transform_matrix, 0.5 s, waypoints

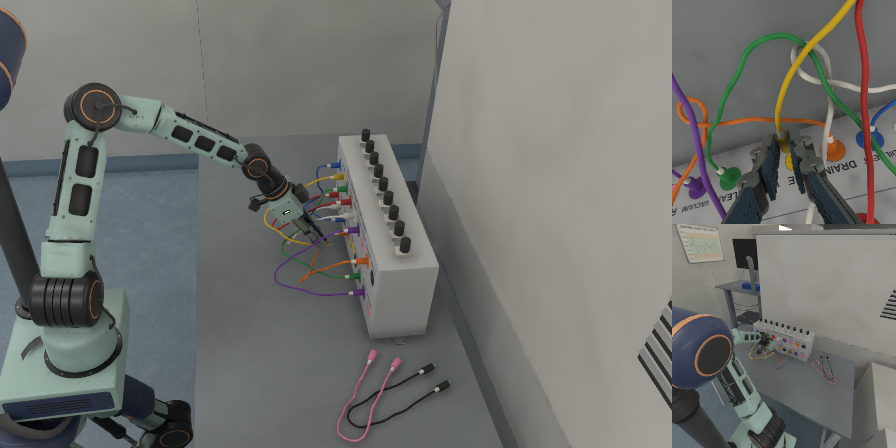R 556 264 944, 55 -5 -84, 8 100 0, 13. Base. Camera 336 -885 1972, 17 75 -64, 98 -18 5
matrix: -0.834 0.085 0.545 0.556 0.071 0.996 -0.046 0.264 -0.547 0.001 -0.837 0.944; gripper: 0.013
base: 0.000 0.000 0.000

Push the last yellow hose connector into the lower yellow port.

matrix: -0.824 0.021 0.566 0.590 0.020 1.000 -0.009 0.264 -0.566 0.004 -0.824 0.930; gripper: 0.008
